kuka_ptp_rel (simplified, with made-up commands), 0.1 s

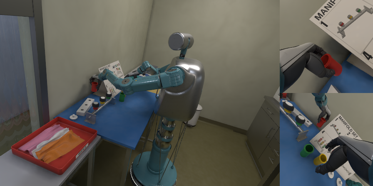R joints 46 34 -54 129 25 -95 56, 433 -114 168, 5 1 -100, 98 17 5, 75, tips 15 2 124, 21 92 125, 4 92 125. L joints 67 11 -65 56 31 -42 35, 696 62 131, 26 -8 -96, -92 27 -27, 42, tips 15 -15 124, 22 -73 125, 4 -71 125. Torso joints 382. Base. Camera 3 1214 724, 22 -88 -41, -93 -31 17

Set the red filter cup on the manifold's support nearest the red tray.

R: PTP_REL {A1 -0.02, A2 0.05, A3 0.03, A4 0.01, A5 0.02, A6 0.04, A7 -0.01}
L: PTP_REL {A1 -0.08, A2 1.88, A3 0.42, A4 3.80, A5 -0.48, A6 -2.66, A7 1.16}
L: GRIP(26.9)
